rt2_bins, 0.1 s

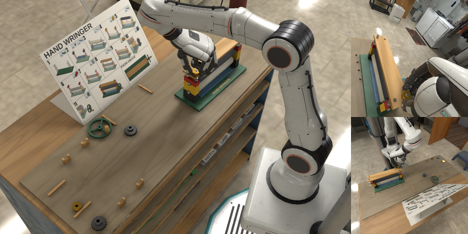R 468 -215 192, 0 0 -100, -94 -35 0, 20, tips 19 45 176, 35 87 178, 8 87 178, -14 61 79, -31 59 72. Camera 212 754 1172, 20 -59 -78, -94 -33 1

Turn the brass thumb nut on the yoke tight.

0 128 128 128 128 128 128 208 128 127 128 128 129 128 128 128 128 128 128 128 128 128 128
